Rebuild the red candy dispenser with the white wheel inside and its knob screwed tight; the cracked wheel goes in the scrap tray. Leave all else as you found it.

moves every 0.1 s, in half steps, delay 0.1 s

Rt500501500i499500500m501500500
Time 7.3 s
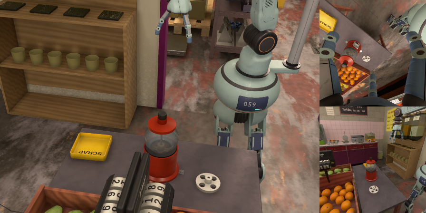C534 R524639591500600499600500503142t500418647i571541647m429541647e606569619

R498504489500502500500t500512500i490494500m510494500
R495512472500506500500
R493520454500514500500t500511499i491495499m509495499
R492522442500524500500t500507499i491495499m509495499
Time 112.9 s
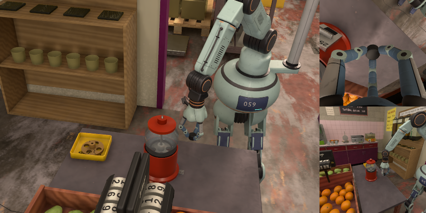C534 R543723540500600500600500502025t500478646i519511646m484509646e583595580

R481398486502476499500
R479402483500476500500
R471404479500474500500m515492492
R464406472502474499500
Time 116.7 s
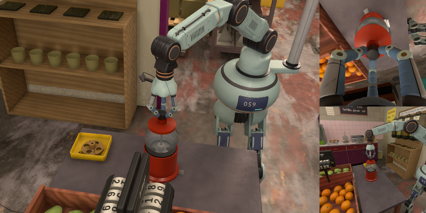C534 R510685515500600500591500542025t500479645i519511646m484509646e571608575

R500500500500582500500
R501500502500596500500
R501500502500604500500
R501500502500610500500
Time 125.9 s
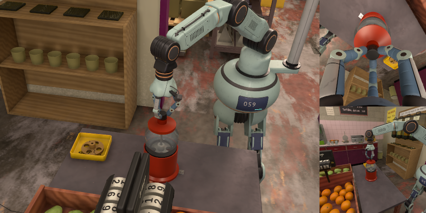C534 R510685515500600500401500514025t500478645i518510645m483511646e570609575

R502500499498610501500
R502500499500610500500
R502500499500610500500
R502500499501610502500
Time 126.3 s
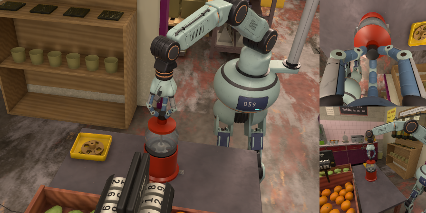C534 R510685516501600500443500582025t500478645i518510645m483510646e571608576

R501500497501610502500
R501500497500612500500
R501500497498610501500
R501500497499604503500
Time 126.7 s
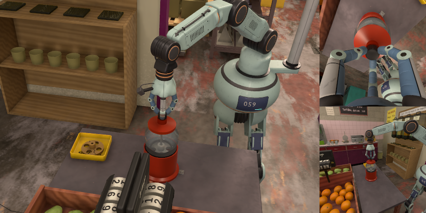C534 R510685516501600500523500597025t500478645i518510645m483511646e571609576

R499500498501564502500i485494493m517491491
R499500498500524500500
hold
hold
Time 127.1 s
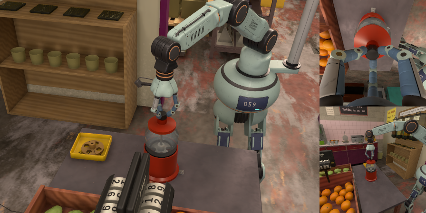C534 R510685515500600500559500581025t500478645i518510646m484511646e571608576

R499500498500492500500t500506497i488495495m512492493
R499500498500486500500t500502499i496498498m504497498
R499500498500476500500t500499500i501500500m499501500
R499500498500462500500t500497500i503501500m498502500
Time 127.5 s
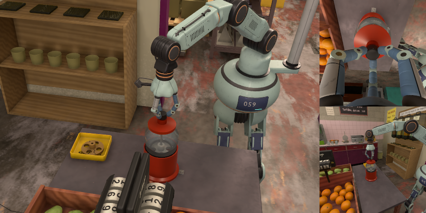C534 R510685515500600500553500585027t500478645i518511646m482511647e571609575

R500500500500438500500
R500502500500418500500
R500500500500402500500t500501500
R500500500500394500500m499500500
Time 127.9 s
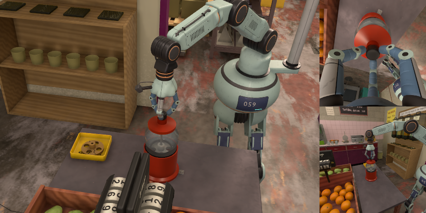C534 R510686515500600500504500600032t500475645i521512646m481513647e571608575

R500500500500390500500m497501500
R500500500502390499500i501501500
R500500500502388499500t500498501
R500500500499390498500
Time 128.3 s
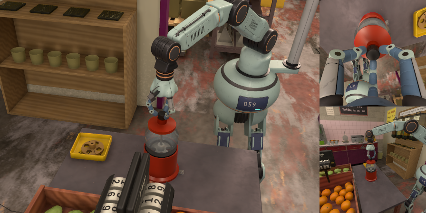C534 R510685515500600501429500571033t500477645i521512646m478514647e571609575

R500500500499392498500t500498501i501501501m499500500
R498500501500390500500t500498501i501501501
R500500500500390500500
R500500500502388499500
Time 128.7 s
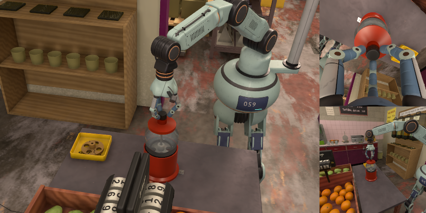C534 R510686515500600500400500496036t500474646i523513647m477514647e571608576

R500500500502388499500
R500500500500390500500
R500500500500390500500
R500500500502390499500
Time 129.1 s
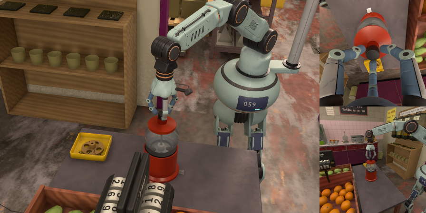C534 R510685515500600500436500423036t500473647i523513647m477514647e571608576

R500500500502390499500
R500500500499392498500
R500500500499390498500
R500500500500390500500
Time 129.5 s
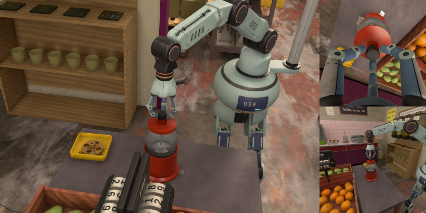C534 R510685515500600500513500401036t500473647i523513647m477514647e571608576

R500500500500390500500
R500500500500390500500
R500500500500390500500
R500500500500390500500
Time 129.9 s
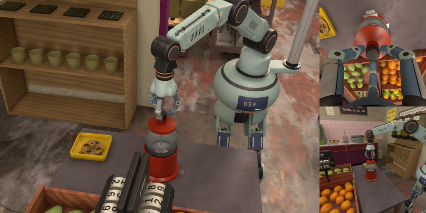C534 R510686515500600500582500443037t500473647i523513647m477514647e571608576

R500500500500390500500
R500500500500390500500
R500500500500390500500
R500500500500398500500
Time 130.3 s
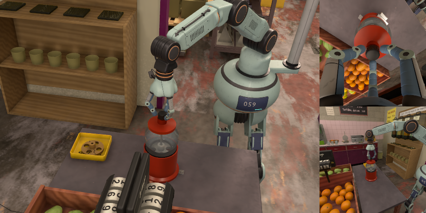C534 R510685515500600500598500522037t500473647i523513647m477514647e571608576

R500500500500436500500
R500500500500476500500
hold
hold
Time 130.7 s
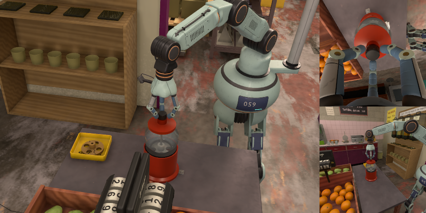C534 R510685515500600500581500558036t500473647i523513647m477514647e571608576

R500500500500506500500t500505500i495497500m504497500
R500500500500514500500
R500500500500526500500t500505500m504497500
R500500500500538500500t500505500i495497500m504497500
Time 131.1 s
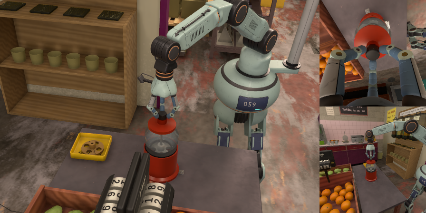C534 R510685515500600500586500552029t500477647i520511647m480512647e571608576

R500500500500560500500t500501499i498499499m502499499
R500500500501582502500t500506497i492495496m507496496
R500502500501598502500t500511495i486492492m513492493
R500500500500606500500t500513494i483490490m517490491
